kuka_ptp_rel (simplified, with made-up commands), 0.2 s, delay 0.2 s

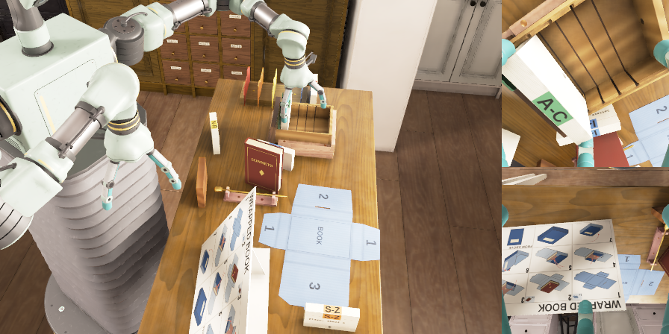R joints 104 22 -73 114 -116 132 138, 378 -59 348, 0 0 -100, 0 100 0, 142, tips 0 -82 147, 71 41 147, -71 41 147. L joints 75 91 -83 103 -124 92 15, 368 572 138, 11 6 -99, 86 49 13, 134, tips 0 74 146, 66 -37 146, -66 -37 146. Torso joints 369. Base. Camera 985 -456 1098, -43 55 -72, 79 61 0

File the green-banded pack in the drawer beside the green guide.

L: PTP_REL {A1 -0.79, A2 -0.12, A3 -0.52, A4 -0.04, A5 0.24, A6 -1.61, A7 0.89}
L: GRIP(119.5)
